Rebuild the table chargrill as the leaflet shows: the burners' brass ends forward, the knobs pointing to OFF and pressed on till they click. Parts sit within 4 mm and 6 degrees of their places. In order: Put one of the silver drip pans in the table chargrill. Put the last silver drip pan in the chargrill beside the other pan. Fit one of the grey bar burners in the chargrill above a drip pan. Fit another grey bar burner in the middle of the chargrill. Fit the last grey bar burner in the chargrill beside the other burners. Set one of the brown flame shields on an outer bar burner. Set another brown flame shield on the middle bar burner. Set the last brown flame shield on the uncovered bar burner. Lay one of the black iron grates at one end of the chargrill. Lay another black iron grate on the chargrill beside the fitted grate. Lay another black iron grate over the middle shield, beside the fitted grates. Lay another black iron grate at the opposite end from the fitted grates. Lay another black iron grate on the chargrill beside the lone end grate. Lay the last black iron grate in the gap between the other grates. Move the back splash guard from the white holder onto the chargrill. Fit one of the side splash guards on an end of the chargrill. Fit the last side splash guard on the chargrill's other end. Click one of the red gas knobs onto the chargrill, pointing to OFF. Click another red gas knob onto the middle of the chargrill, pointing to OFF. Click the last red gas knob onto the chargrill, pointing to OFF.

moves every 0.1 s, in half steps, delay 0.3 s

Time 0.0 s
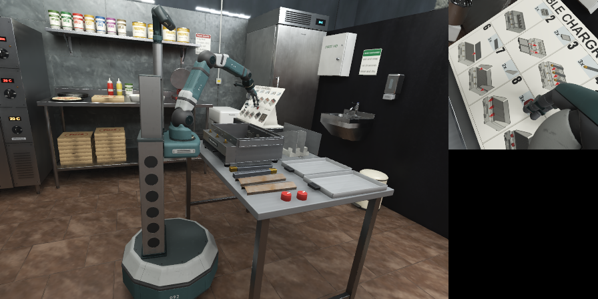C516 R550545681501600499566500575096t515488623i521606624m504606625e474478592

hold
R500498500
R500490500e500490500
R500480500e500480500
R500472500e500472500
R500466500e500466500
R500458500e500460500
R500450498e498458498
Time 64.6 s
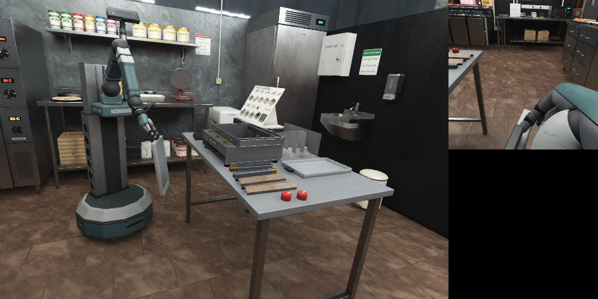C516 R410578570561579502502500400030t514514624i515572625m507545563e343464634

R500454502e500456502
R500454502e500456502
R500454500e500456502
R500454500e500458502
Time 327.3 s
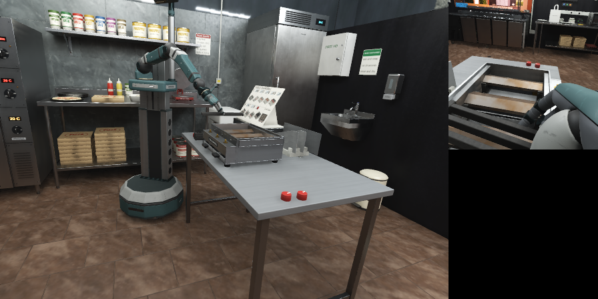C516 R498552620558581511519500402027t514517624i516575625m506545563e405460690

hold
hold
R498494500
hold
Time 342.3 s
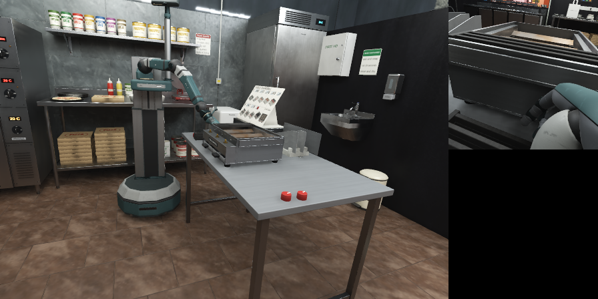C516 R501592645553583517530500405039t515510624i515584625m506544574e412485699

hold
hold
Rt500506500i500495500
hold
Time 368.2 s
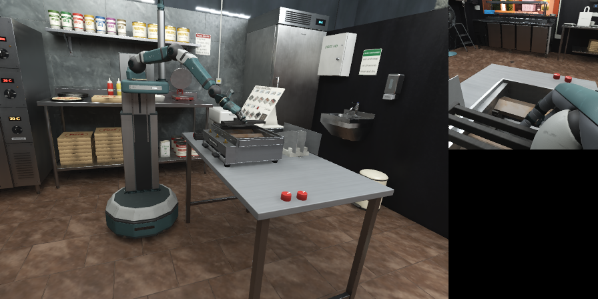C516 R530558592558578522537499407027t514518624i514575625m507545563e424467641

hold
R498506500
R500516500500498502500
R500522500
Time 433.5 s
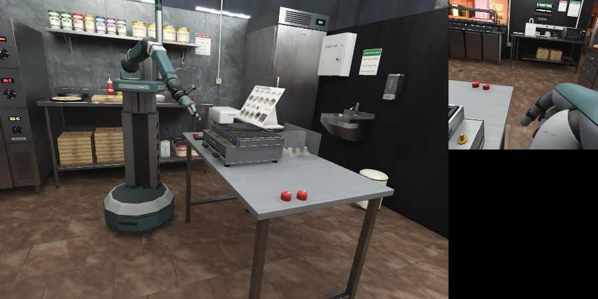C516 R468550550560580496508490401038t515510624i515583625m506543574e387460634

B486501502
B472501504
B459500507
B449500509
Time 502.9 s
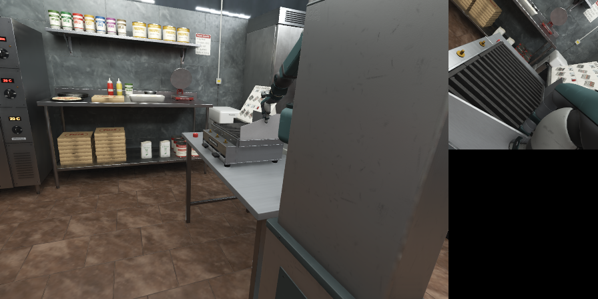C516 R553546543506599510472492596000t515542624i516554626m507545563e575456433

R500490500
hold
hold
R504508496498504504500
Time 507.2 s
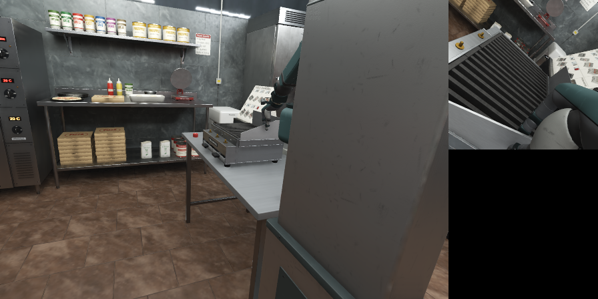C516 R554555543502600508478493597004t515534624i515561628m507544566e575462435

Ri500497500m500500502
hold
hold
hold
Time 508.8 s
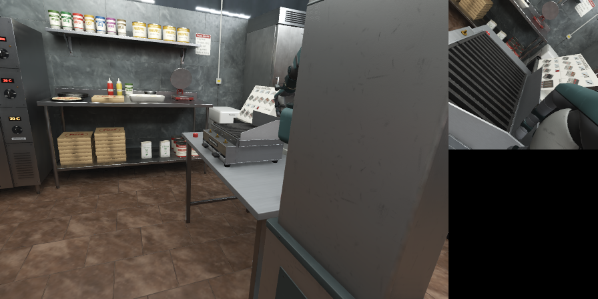C516 R571537541510599512476491597005t515532624i515561626m507543574e582448430

R541534472501498492500
R528526479
R515514490
R504504496500500500500
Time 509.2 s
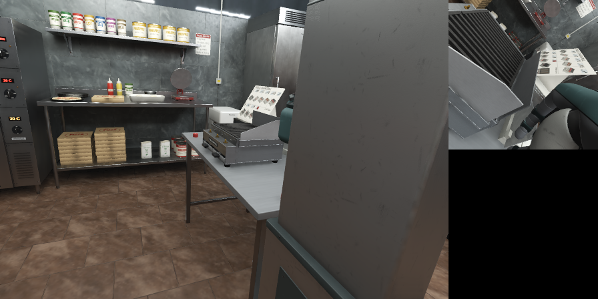C516 R586545535518597514474491596005t515532624i515561626m507543574e588445429

hold
hold
hold
B505500498
B515500495
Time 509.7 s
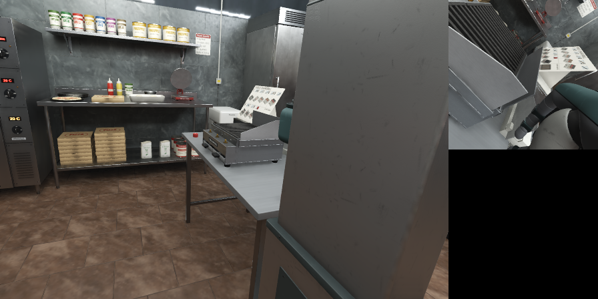C516 R589547533520597515474491596005t515532624i515561626m507543574e589445429

B526500491
B536500488
B544499485
B552499482
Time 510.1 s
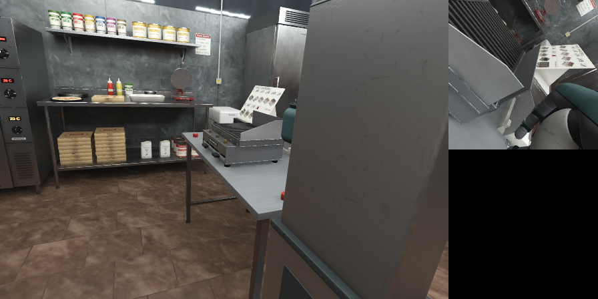C516 R594547535520597515475491596005t515532624i515561626m507543574e592445430

B559499481
B564499480
R504500500 B566499478
B568499477
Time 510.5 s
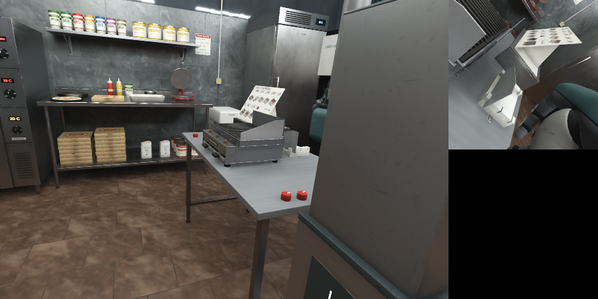C516 R622547541521597514480491597005t515532624i515561626m507543574e613445435

B568498476
B565498477
B561499481
R496498498 B557499483
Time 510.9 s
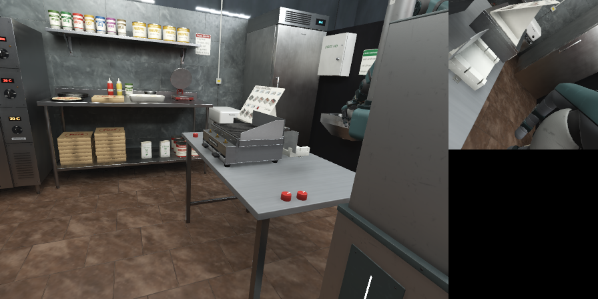C516 R662547547521597512486491599005t515532624i515561626m507543574e645445442

B550499483
R500500498 B541499486
B532500490
R494498499 B522500494
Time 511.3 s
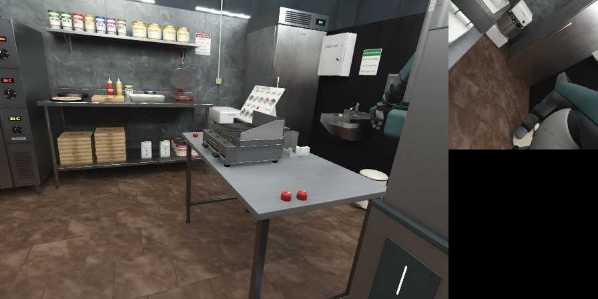C516 R698547550522597511493491599005t515532624i515561626m507543574e676445447

B511500496
B504500499
B504500503
B508500508
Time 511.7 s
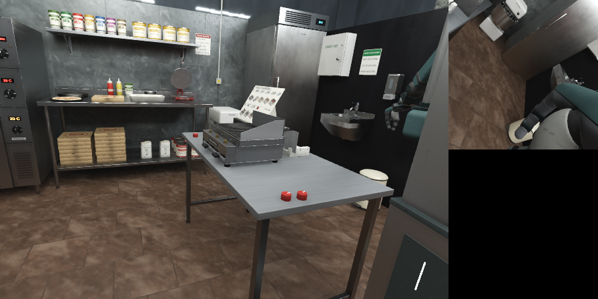C516 R715548551522597510495491599005t515532624i515561626m507543574e693445449

B513500513
B518500517
B522500521
B526500526
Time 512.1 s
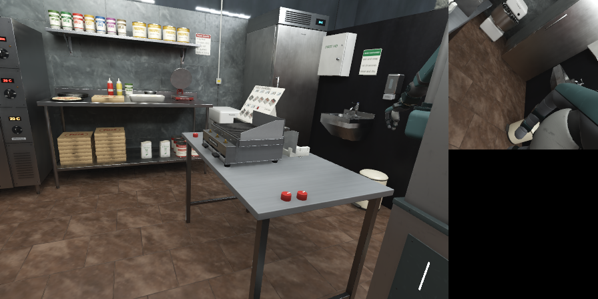C516 R715547552522597511494491599005t515532624i515561626m507543574e695445449

R500500500 B530501530
B534501533
B539501536
B542501539
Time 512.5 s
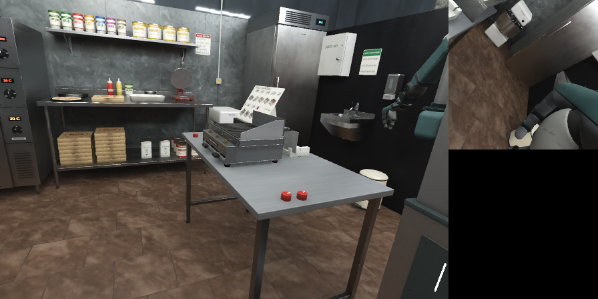C516 R713547557521597512487491599005t515532624i515561626m507543574e699445453

R500500500 B546502543
B549502547
B553502549
B556503551
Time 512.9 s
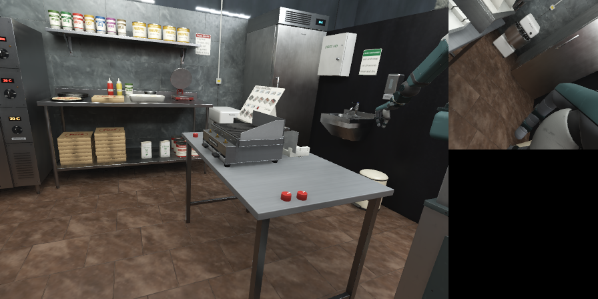C516 R709547565520597514476491597005t515532624i515561626m507543574e707445460

B559503555
R498500500 B561503557
B564504559
B566504562
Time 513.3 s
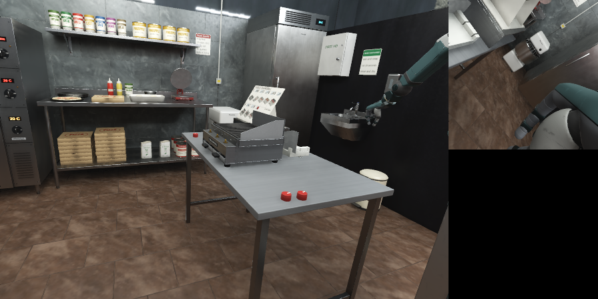C516 R702547575517597517462491592005t515532624i515561626m507543574e715445470

B568504563
B570504564
B572505566
R498500500 B573505568
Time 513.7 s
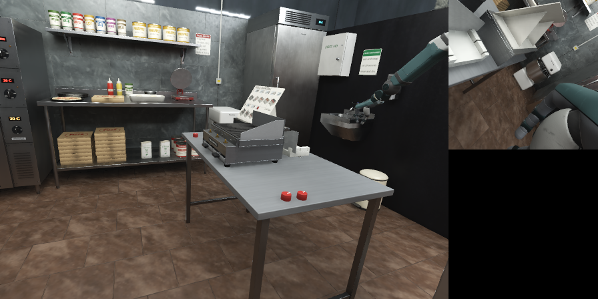C516 R691547586514597520446491583005t515532624i515561626m507543574e723445485

B574505567
B575505568
B576505569
B576505569
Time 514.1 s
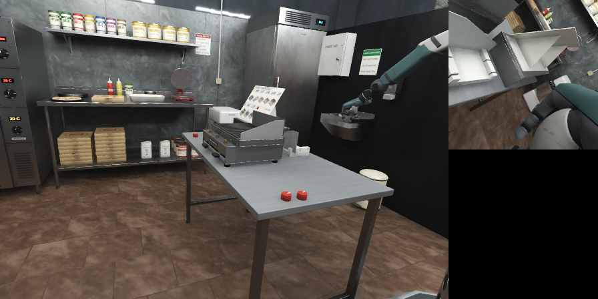C516 R677547595510597522430491570005t515532624i515561626m507543574e730445503

B576505570
B575506571
B575506570
B574505566
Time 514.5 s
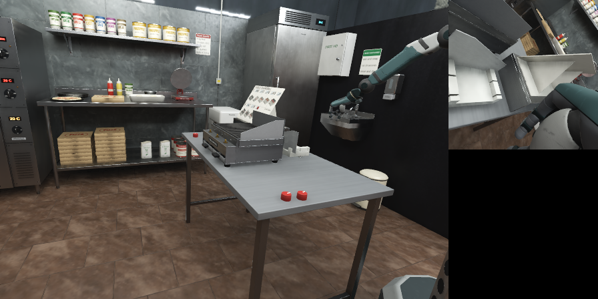C516 R662547602505597524416491554005t515532624i515561626m507543574e732445523

B574505565
B572505566
B571505565
B569505563
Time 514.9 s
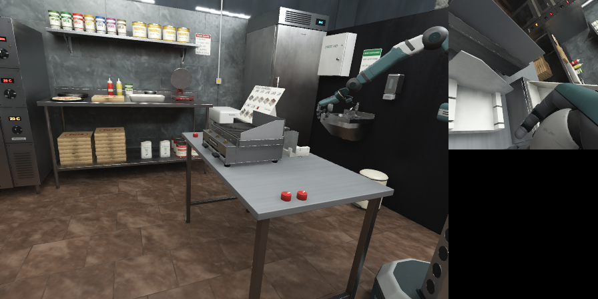C516 R645547606499597524407491535005t515532624i515561626m507543574e731445543

B567505562
B564504558
B562504555
R500500500 B560504553
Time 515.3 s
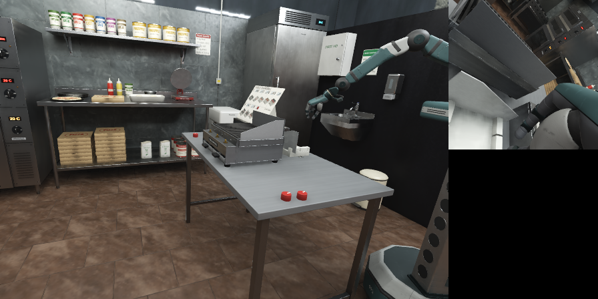C516 R628547605495597524402491516005t515532624i515561626m507543574e725445561

B557503551
B553503546
B550503545
B547502541
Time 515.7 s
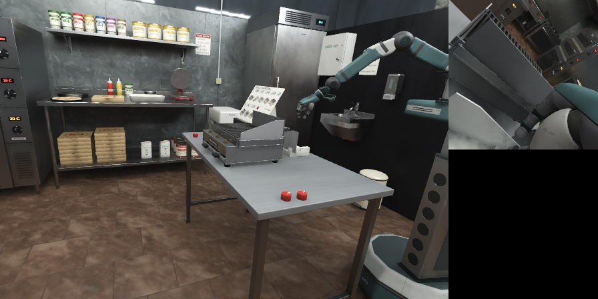C516 R614547602490597522400491498005t515532624i515561626m507543574e717445575

R500500502 B543502536
B540502533
B536501530
B532501525
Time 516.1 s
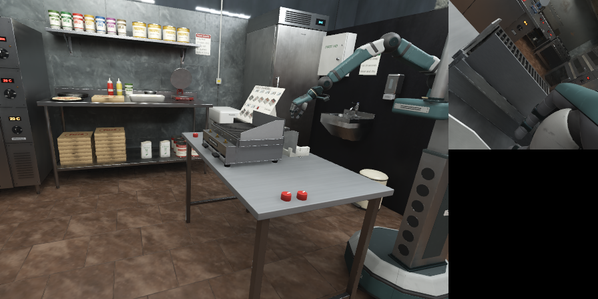C516 R604548598487597521402491484005t515532624i515561626m507543574e709445586

B527501522
B523501518
R502498502 B519500514
B515500511
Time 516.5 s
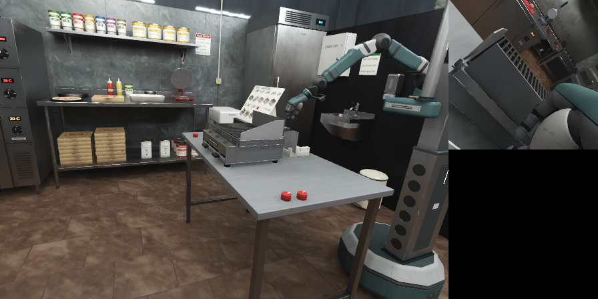C516 R596548594485597520404491475005t515532624i515561626m507543574e702445594

B511500508
B506500506
R500500498
hold
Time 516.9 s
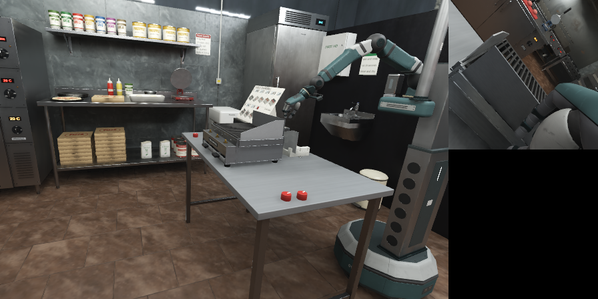C516 R593547594485597519405491471005t515532624i515561626m507543574e698445598

hold
hold
hold
hold
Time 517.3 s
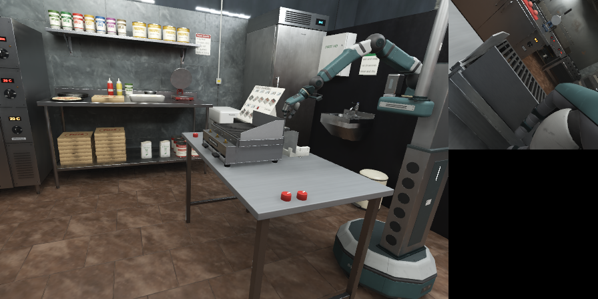C516 R593547594485597519405491470005t515532624i515561626m507543574e697445599

hold
hold
R508510517502500500500
R518524536504500502500
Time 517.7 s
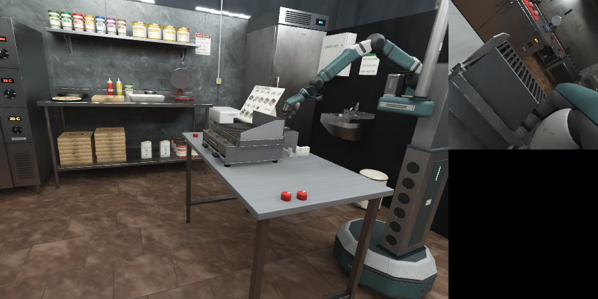C516 R593547593484597519405491470005t515532624i515561626m507543574e697445598

R523538545506500503500
R521546545506500503500
R515546530504500500500
R506538515
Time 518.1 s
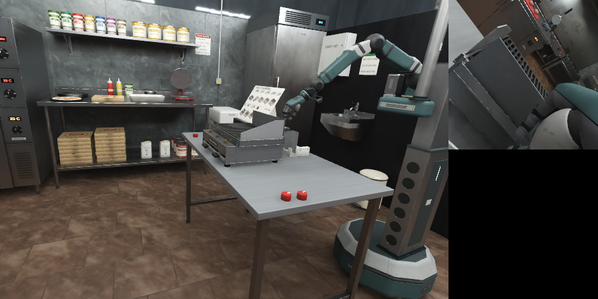C516 R595551598483596521405490470005t515532624i515561626m507543574e697445600

R501520506
hold
hold
hold
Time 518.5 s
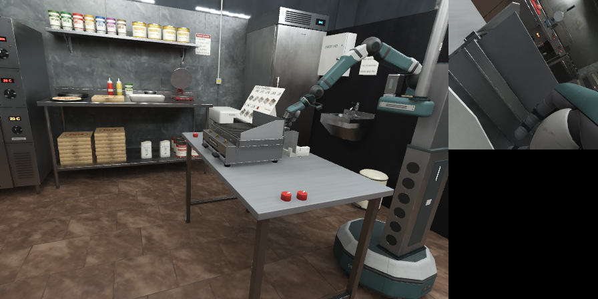C516 R597560603483596524405491470005t515532624i515561626m507543574e695448602

R500518500
R500538502
R500550502
R500550502500500502500
R500542500
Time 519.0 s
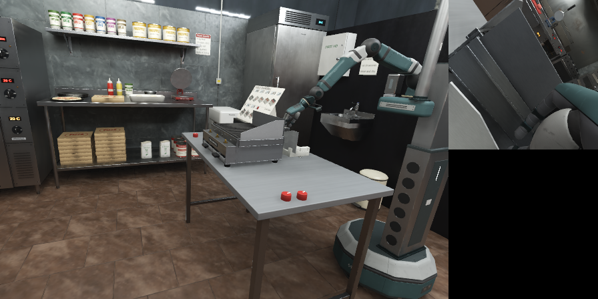C516 R597563603483596524405491470005t515532624i515561626m507543574e695450602

R502532500
R502518500
hold
hold
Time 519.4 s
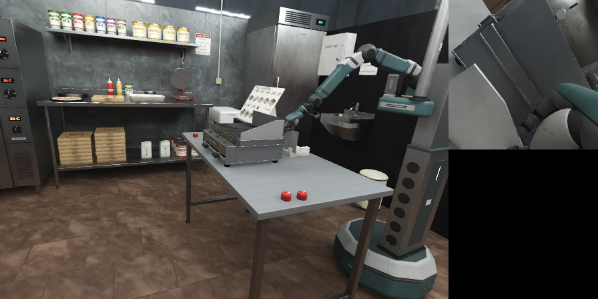C516 R597572604483596524405490470005t515532624i515561626m507543574e691457602

R500498498t500504500i501494500
hold
Rt500504500i501493500
Rt500504500i501494499
Rt500504500
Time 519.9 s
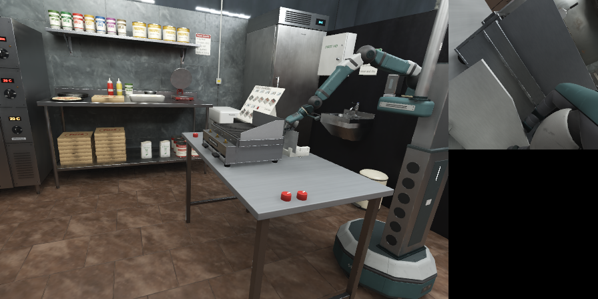C516 R597574604483596524405490470003t515533624i516560626m507543574e691459602

Rt500502500
Rt501507497i501492497m500500499
Rt502514494i503484493m500500497
Rt503520491i504478490
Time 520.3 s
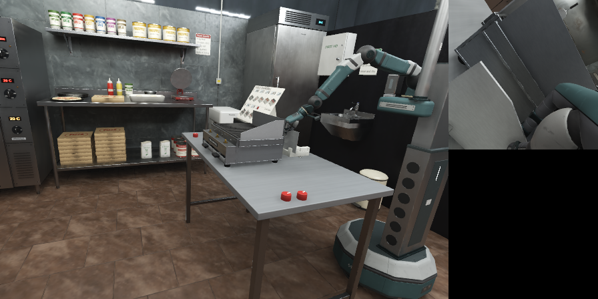C516 R597574603483596524405490470000t515538625i517553626m507543574e691459602

Rm500500497
Rt501519492m500500497
Rm500500497
R500498502m500500497
hold
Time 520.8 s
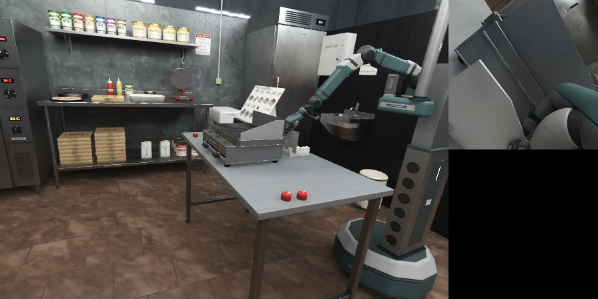C516 R597574603483596524405490470000t516539623i518551625m507544571e691459602

Rt503520492i504481491m500500497
R500494500
R500474500m500500497
R500450500
R496422504
